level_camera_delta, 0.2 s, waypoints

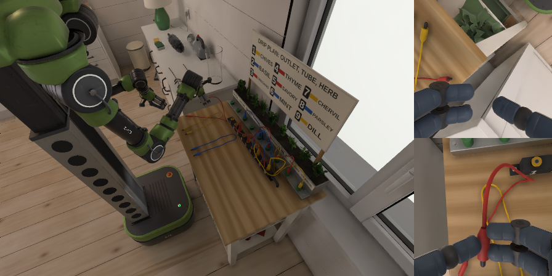R -72 708 859, 29 94 19, 39 7 -92, 4, tips 0 -10 126, 12 11 129, -12 10 129. L -334 768 890, 49 87 -3, -76 44 48, 17, tips 0 18 130, 12 -17 130, -12 -17 130. Base. Camera 1608, -7 77 64, 100 9 0

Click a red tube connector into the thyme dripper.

R570490510498482486496t500513491i500489494m500489493 L500499500500500500501t500500499i500500500m500500500 B500501500
